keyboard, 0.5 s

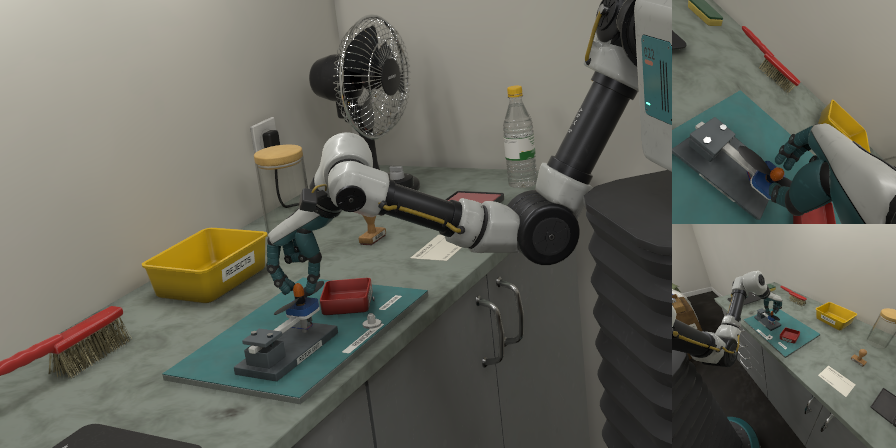R -147 635 1640, -1 100 -1, -90 0 43, 24, tips 15 27 124, 24 66 125, 6 67 125, -10 41 66, -21 39 60. Base. Camera 742, -4 31 95, 99 14 0

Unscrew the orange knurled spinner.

> w1 e54
